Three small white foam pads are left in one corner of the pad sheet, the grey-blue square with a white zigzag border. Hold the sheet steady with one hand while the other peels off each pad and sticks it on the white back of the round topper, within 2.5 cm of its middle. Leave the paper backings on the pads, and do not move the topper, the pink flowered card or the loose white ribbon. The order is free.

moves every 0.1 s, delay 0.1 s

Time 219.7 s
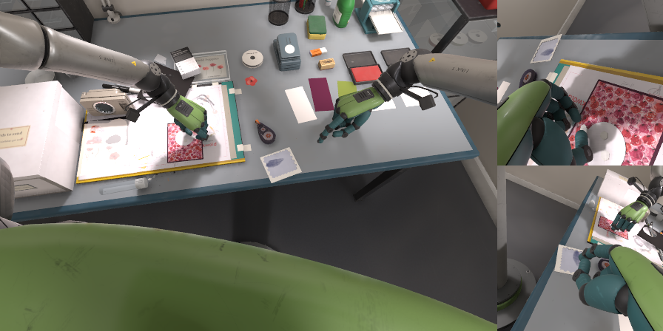C566 R555647333488594468402485491000t532578594i528609621m506540564r490538559l478537555e602561288 L453669347500600500411500545004t517467606i518439608m507456574r490460566l479461559e394557323

hold
hold
hold
hold
hold
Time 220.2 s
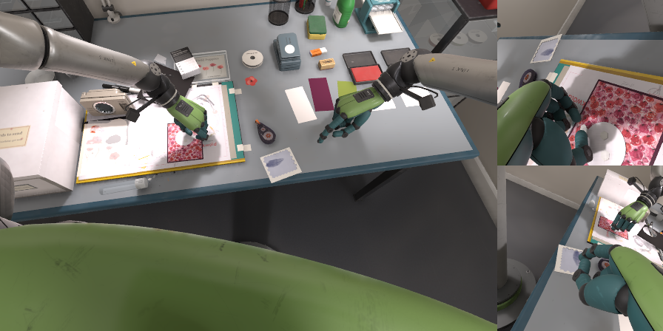C566 R555647333488594468402485491000t532578594i528609621m506540564r490538559l478537555e602561288 L453669347500600500411500545004t517467606i518439608m507456574r490460566l479461559e394557323

hold
hold
hold
hold
hold
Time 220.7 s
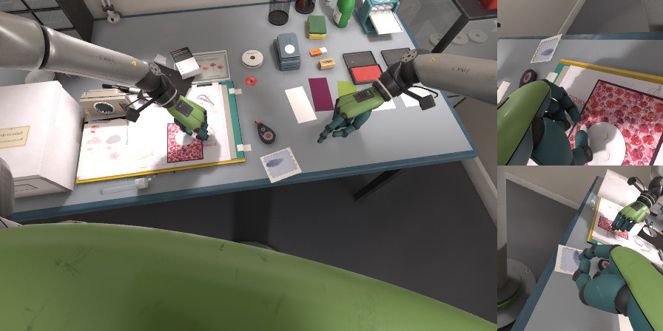C566 R555647333488594468402485491000t532578594i528609621m506540564r490538559l478537555e602561288 L453669347500600500411500545004t517467606i518439608m507456574r490460566l479461559e394557323

hold
hold
hold
hold
hold
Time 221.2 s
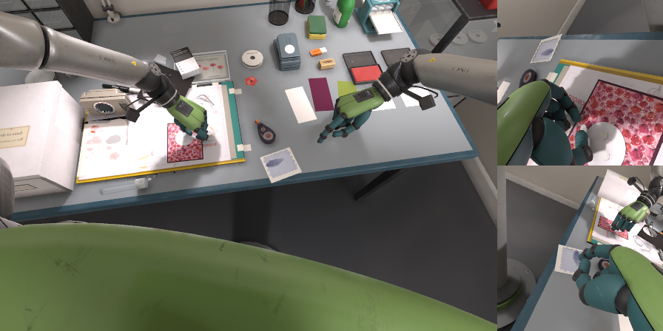C566 R555647333488594468402485491000t532578594i528609621m506540564r490538559l478537555e602561288 L453669347500600500411500545004t517467606i518439608m507456574r490460566l479461559e394557323

hold
hold
hold
hold
hold
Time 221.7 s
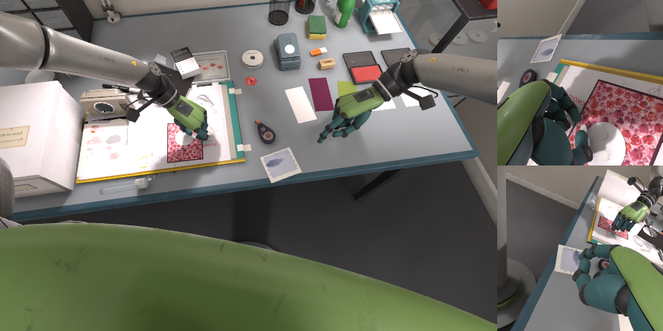C566 R555647333488594468402485491000t532578594i528609621m506540564r490538559l478537555e602561288 L453669347500600500411500545004t517467606i518439608m507456574r490460566l479461559e394557323

hold
hold
hold
hold
hold
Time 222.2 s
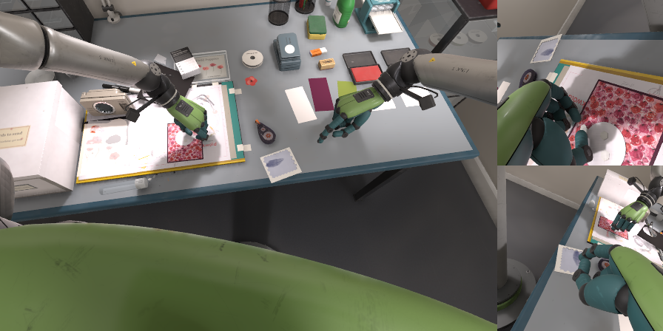C566 R555647333488594468402485491000t532578594i528609621m506540564r490538559l478537555e602561288 L453669347500600500411500545004t517467606i518439608m507456574r490460566l479461559e394557323

hold
hold
hold
hold
hold
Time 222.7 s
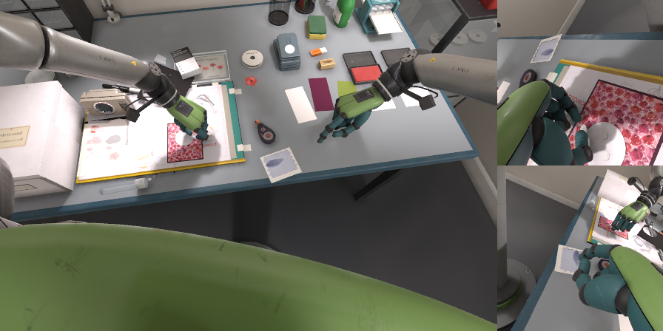C566 R555647333488594468402485491000t532578594i528609621m506540564r490538559l478537555e602561288 L453669347500600500411500545004t517467606i518439608m507456574r490460566l479461559e394557323

hold
hold
hold
hold
hold
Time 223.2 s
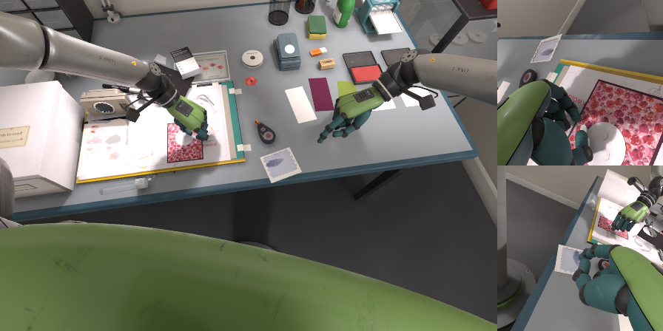C566 R555647333488594468402485491000t532578594i528609621m506540564r490538559l478537555e602561288 L453669347500600500411500545004t517467606i518439608m507456574r490460566l479461559e394557323

hold
hold
hold
hold
hold
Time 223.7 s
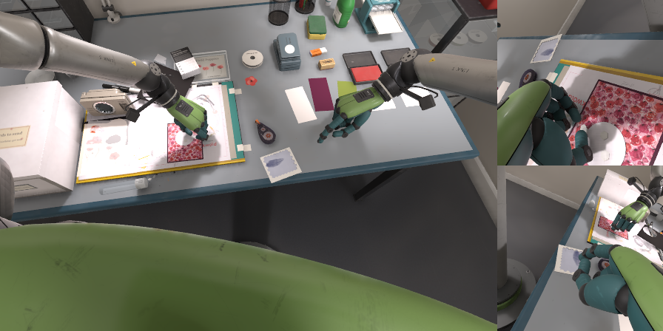C566 R555647333488594468402485491000t532578594i528609621m506540564r490538559l478537555e602561288 L453669347500600500411500545004t517467606i518439608m507456574r490460566l479461559e394557323

hold
hold
hold
hold
hold
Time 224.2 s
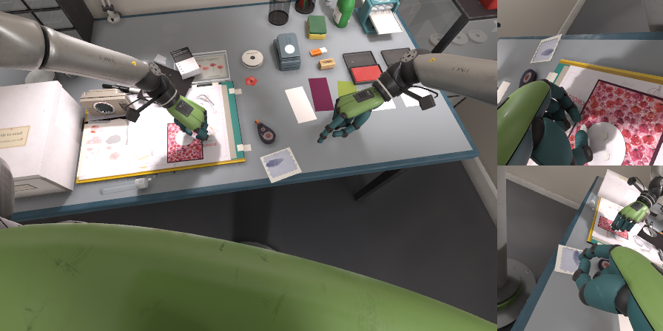C566 R555647333488594468402485491000t532578594i528609621m506540564r490538559l478537555e602561288 L453669347500600500411500545004t517467606i518439608m507456574r490460566l479461559e394557323

hold
hold
hold
hold
L499502501
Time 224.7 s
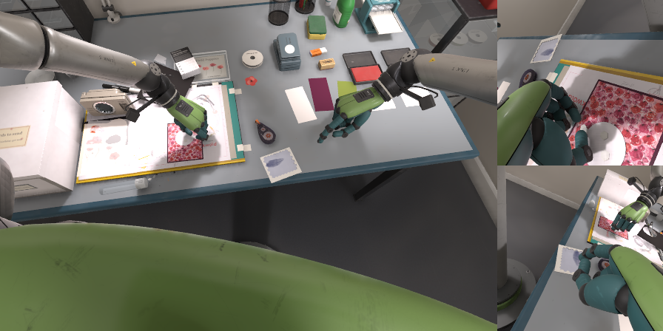C566 R555647333488594468402485491000t532578594i528609621m506540564r490538559l478537555e602561288 L453669347500600500411500545004t517467606i518439608m507456574r490460566l479461559e394557323

L499503501e499505498
L500504500e498507498
L500504500e498506498
Le499504499
hold
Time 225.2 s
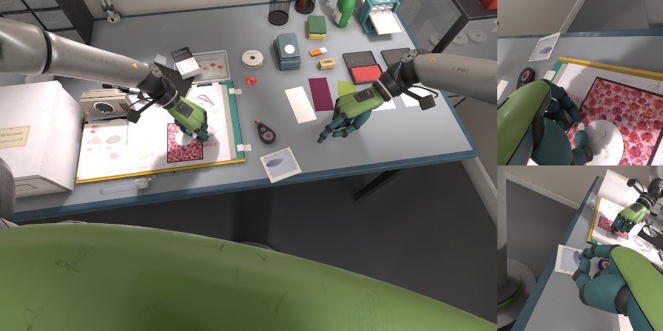C566 R555647333488594468402485491000t532578594i528609621m506540564r490538559l478537555e602561288 L453671347500600500411500545004t517467606i518439608m507456574r490460566l479461559e394560322

hold
hold
hold
hold
hold
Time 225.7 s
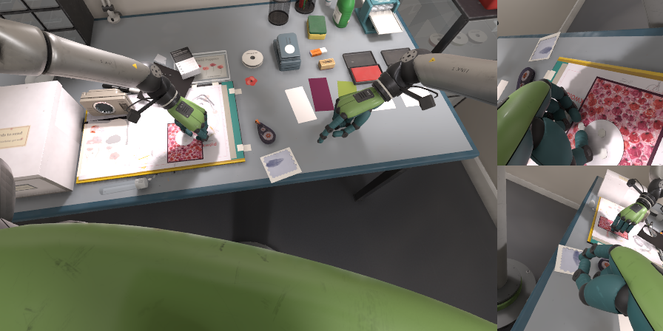C566 R555647333488594468402485491000t532578594i528609621m506540564r490538559l478537555e602561288 L453671347500600500411500545004t517467606i518439608m507456574r490460566l479461559e393560322

hold
hold
hold
hold
hold
